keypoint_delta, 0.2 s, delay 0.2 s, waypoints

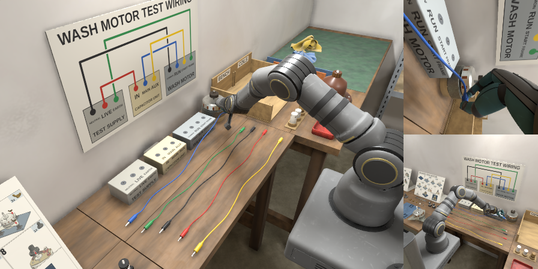R 98 641 1023, 31 77 55, -71 -20 67, 1, tips 13 30 104, 14 49 105, 5 38 53. Base. Camera 742, 0 60 80, 100 0 0

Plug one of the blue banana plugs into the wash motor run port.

R508480493471520481483518479t501509497i501492497m500499501 B500499500
